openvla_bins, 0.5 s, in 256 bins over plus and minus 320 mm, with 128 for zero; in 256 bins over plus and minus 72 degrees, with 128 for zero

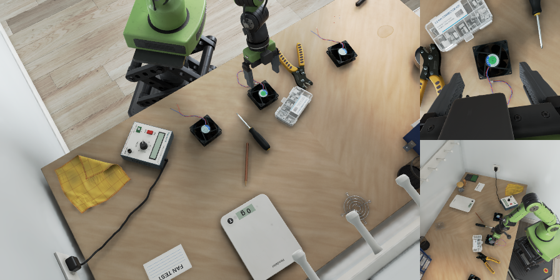R 178 -215 1226, 22 63 74, -83 52 -20, 94. Camera 1148, -3 -40 -92

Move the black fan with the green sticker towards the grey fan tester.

132 143 144 128 127 127 255
